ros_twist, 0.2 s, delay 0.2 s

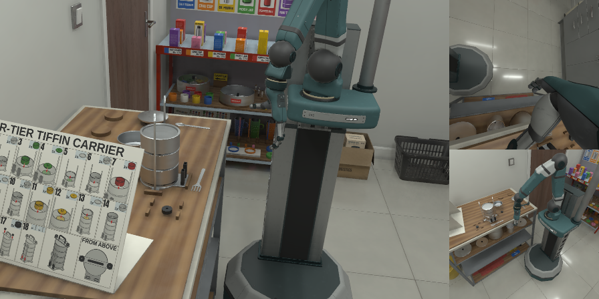R 306 -188 1040, -29 -51 -81, 62 54 -57, 96, tips 15 -28 114, 21 122 114, 4 123 115. Base. Camera 1649 -189 1620, -89 -7 -45, -11 99 6

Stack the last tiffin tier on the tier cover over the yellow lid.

twist: {linear: {x: -0.031, y: -0.253, z: -0.050}, angular: {x: -0.11, y: -0.40, z: -1.40}}
gripper: {position: 0.096}
thumb: {thumb_x: 0.000, thumb_y: 0.000, thumb_z: 0.000}
index: {index_x: 0.000, index_y: 0.000, index_z: 0.000}
middle: {middle_x: 0.000, middle_y: 0.000, middle_z: 0.000}
cmd_vel: {linear: {x: 0.000, y: 0.000}, angular: {z: 0.00}}
